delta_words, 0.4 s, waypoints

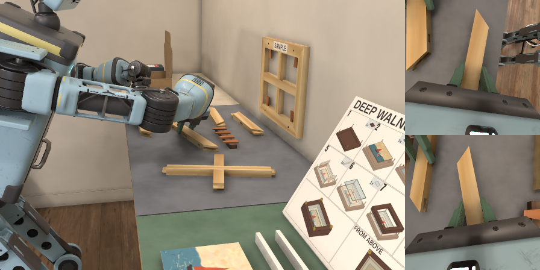R -59 440 1443, -27 80 53, 90 1 44, 35. L -220 440 1529, 11 83 -55, -98 0 -20, 35. Base. Camera 459, 0 30 95, 100 -1 0

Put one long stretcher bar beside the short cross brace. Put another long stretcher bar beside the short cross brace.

R right 2 up 28 near 9 cw 2 close 12 L right 5 up 33 near 3 ccw 2 close 12 B500500500
